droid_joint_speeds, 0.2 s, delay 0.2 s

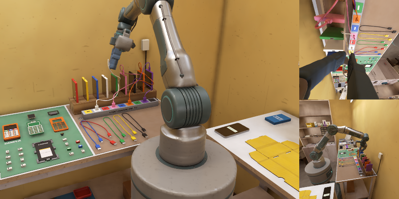R joints -14 37 75 21 79 -92, 591 229 223, -25 31 -92, -96 -19 20, 11. Torso joints 171. Base. Camera -764 212 622, 91 -11 -39, -11 -99 3

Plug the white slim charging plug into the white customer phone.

[-0.04, 0.22, -0.25, 0.02, -0.04, -0.50, 0.92, 0.000, 0.000, 0.000, 0.00]
